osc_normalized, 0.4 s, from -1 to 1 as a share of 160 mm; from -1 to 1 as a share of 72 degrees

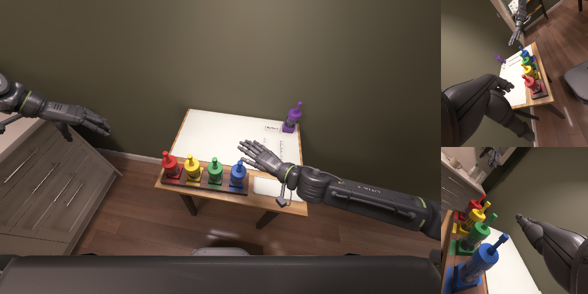R 407 -112 1037, 35 32 -88, 65 60 47, 25, tips 47 87 63, 22 121 81, 4 129 85, -15 122 82, -34 104 71. L 437 391 1168, 0 1 -100, -26 97 0, 81, tips 13 10 103, 18 -89 104, 3 -90 105, -11 -90 102, -24 -88 86. Base. Head 0 55. Camera 125 1 1557, 57 0 -82, 0 -100 0

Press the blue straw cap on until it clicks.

[-0.042, -0.097, 0.075, -0.001, -0.001, -0.080, 0.38, 0.000, 0.000, 0.000, 0.000, 0.000, 0.000, 0.000, 0.000, 0.000, 0.000, 0.000, 0.000, 0.000, 0.000, 0.000, 0.001, -0.002, 0.000, 0.000, 0.000, 0.000, -1.00, 0.000, 0.000, 0.000, 0.000, 0.000, 0.000, 0.000, 0.000, 0.000, 0.000, 0.000, 0.000, 0.000, 0.000, 0.000, 0.000, 0.000, 0.000, 0.000, 0.000]
